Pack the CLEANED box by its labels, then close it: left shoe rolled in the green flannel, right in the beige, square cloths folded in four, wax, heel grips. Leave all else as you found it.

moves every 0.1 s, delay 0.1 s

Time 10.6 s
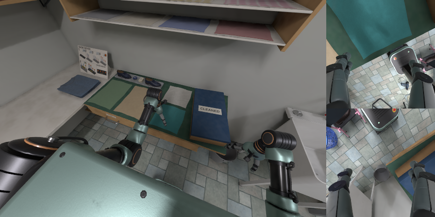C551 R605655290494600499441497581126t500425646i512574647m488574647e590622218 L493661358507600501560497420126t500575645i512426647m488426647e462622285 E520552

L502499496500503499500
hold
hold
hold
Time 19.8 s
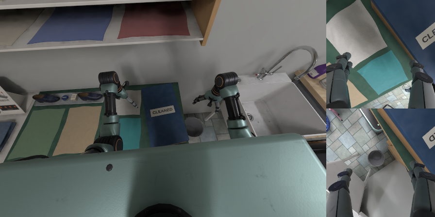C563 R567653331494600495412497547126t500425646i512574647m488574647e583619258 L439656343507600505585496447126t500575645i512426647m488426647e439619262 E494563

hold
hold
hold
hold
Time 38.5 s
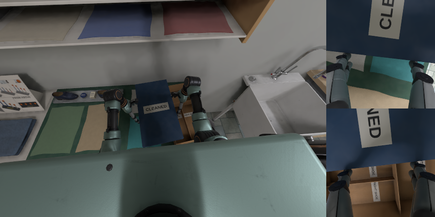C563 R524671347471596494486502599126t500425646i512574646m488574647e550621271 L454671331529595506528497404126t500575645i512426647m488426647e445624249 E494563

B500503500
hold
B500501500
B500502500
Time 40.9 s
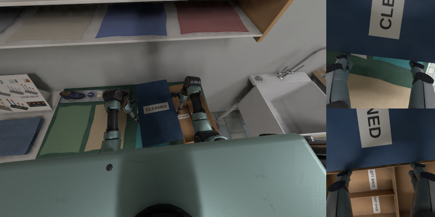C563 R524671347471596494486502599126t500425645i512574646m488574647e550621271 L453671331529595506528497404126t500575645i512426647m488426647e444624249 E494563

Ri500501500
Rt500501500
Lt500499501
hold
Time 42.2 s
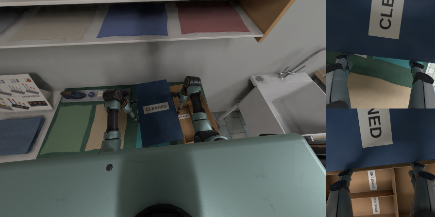C563 R524671347471596494486502599126t500426646i512575647m488574647e550621271 L453671331529596506528497404126t500575645i512426646m488426647e444624249 E494563

Ri500499500 B503506513
Rt500500499 B503507515
Li500501500 B503508516
Rt500499499 B504508516
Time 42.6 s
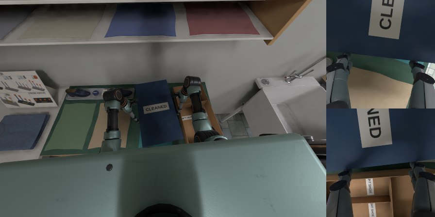C563 R524671347471596494486502599126t500425646i512574647m488574647e551621271 L453671331529596506528497404126t500575645i512426647m488426647e445624249 E494563

Lt500500501 B504508517
B504508518
B504508517
Rt500501501 B504508516
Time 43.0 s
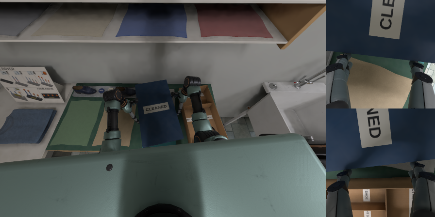C563 R524671347471596494486502599126t500425645i512574647m488574647e551621271 L453671331529595506528497404126t500576646i512427647m488426647e445624249 E494563

Lt500499500 B503507514
B503507514
Rt500501500 B503506511
B502504508
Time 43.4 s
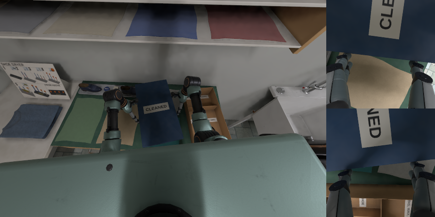C563 R524671347471596494486502599126t500425646i512574647m488574647e551621271 L453671331529595506528497404126t500575646i512426647m488426647e445624249 E494563

B501502505
hold
Li500500499 B500501502
B501502504
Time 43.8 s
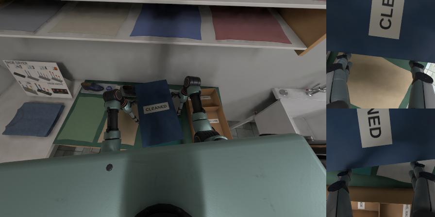C563 R524671347471596494486502599126t500426645i512574647m488574647e550621271 L453671331529595506528497404126t500575645i512426647m488426647e445624249 E494563

B502503507
B502504509
Rt500501501 Li500500501 B502506511
B503507514
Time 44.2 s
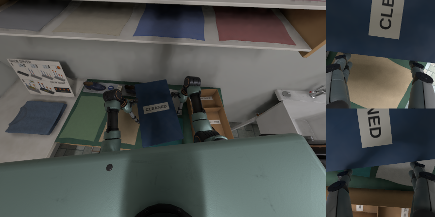C563 R524671347471596494486502599126t500426646i512574647m488574647e550621271 L453671331529596506528497404126t500575645i512426646m488426647e445624249 E494563

Li500500501 B504508515
B504508517
Rt500501500 B504508517
Lt500499500 B504508518
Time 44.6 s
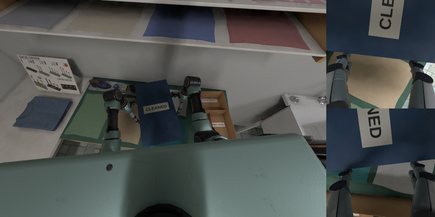C563 R524671347471596494486502599126t500426646i512574647m488574647e551621271 L453671331529595506528497404126t500575646i512426647m488426647e445624249 E494563

B504509518
Rt500500499 B504508516
Lt500499501i500501500 B503507515
B503506513
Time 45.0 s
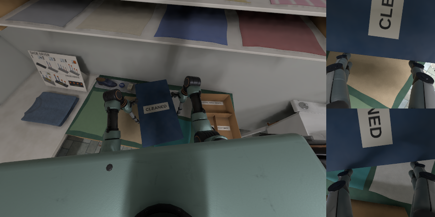C563 R524671347471596494486502599126t500426645i512574647m488574647e551621271 L453671331529595506528497404126t500574645i512425647m488426647e445624249 E494563

Rt500500501 Lt500498501 B503506512
Rt500501501 B502505509
B501503506
Rt500502501 Lt500499500 B501501503
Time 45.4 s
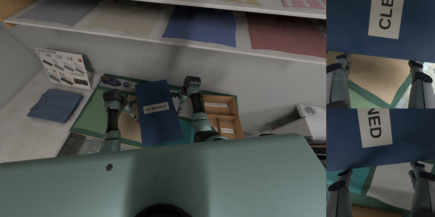C563 R524671347471596494486502599126t500426646i512574647m488574647e550621271 L453671331529595506528497404126t500574646i512426646m488426647e445624249 E494563

Ri500499500 B501501502
B500501503
B501503505
B502504508
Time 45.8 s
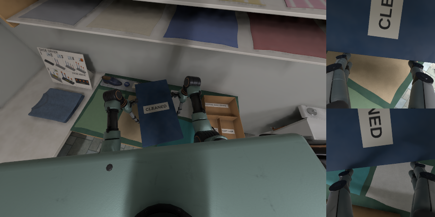C563 R524671347471596494486502599126t500427646i512574646m488574647e550621271 L453671331529596506528497404126t500574646i512426646m488426647e444624249 E494563

Rt500500501 B503505511
Rt500499500 Lt500499501 B503506514
B503508515
Rt500499499 Li500501501 B504508516
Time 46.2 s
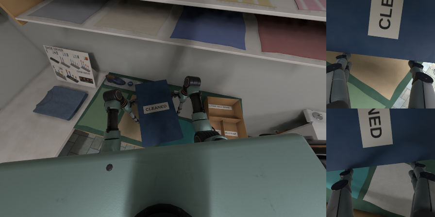C563 R524671347471596494486502599126t500427647i512574646m488574647e551621271 L453671331529596506528497404126t500574646i512426646m488426647e445624249 E494563

Rt500499499 B504508517
Rt500498499 B504508518
Rt500498499 B504509518
Rt500498499 Lt500500499 B504508517
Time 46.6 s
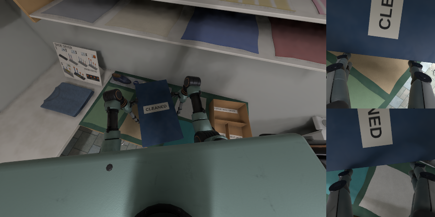C563 R524671347471596494486502599126t500426646i512574646m488574647e551621271 L453671331529596506528497404126t500573646i512426647m488426647e445624249 E494563

Li500501500 B504508516
Rt500498499i500501500 B503507514
B503506512
Lt500499501 B502504509
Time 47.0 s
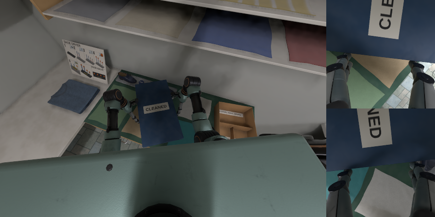C563 R524671347471596494486502599126t500425646i512573647m488574647e551621271 L454671331529595506528497404126t500574645i512426647m488426647e445624249 E494563

B501503507
Lt500498501 B501502504
Lt500498501
Li500500499 B501501502
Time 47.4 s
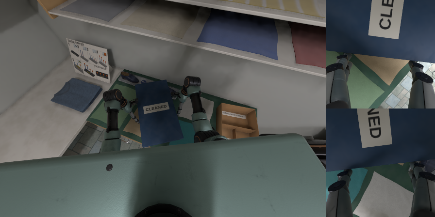C563 R524671347471596494486502599126t500425645i512573647m488574647e550621271 L453671331529595506528497404126t500574646i512427647m488426647e445624249 E494563

Ri500502499 B501502504
B501504508
B502505510
B503506513
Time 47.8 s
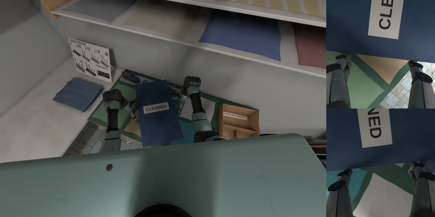C563 R524671347471596494486502599126t500425646i512574647m488574647e550621271 L453671331529596506528497404126t500573646i512427646m488426647e444624249 E494563

Rt500499500 B504507515
Li500500501 B504508516
Li500499501 B504509516
Rt500499499 B504509517
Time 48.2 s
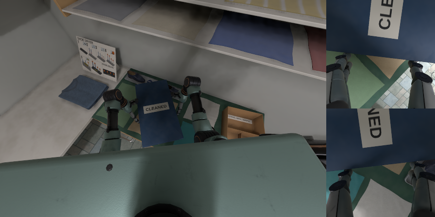C563 R524671347471596494486502599126t500426646i512574647m488574647e551621271 L453671331529596506528497404126t500573646i512426646m488426647e445624249 E494563

B504508518
Rt500498499i500502500 B503508517
Rt500498499 B503508516
Lt500501500i500501500 B503507515
